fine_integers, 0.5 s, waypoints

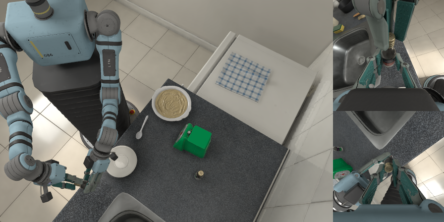R 577 3 211, 12 34 -93, 3 -94 -34, 20. L 580 31 148, 55 -52 -66, -82 -50 -28, 32. Camera 757 306 1106, -41 8 -91, 18 98 1
57671,282,21118,-27885,-91,-1730,2028,58029,3127,14827,22878,-14760,12201,3180

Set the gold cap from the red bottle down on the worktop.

57563,154,21417,-27926,-1119,-1979,0,58012,3112,14858,22877,-14746,12197,0
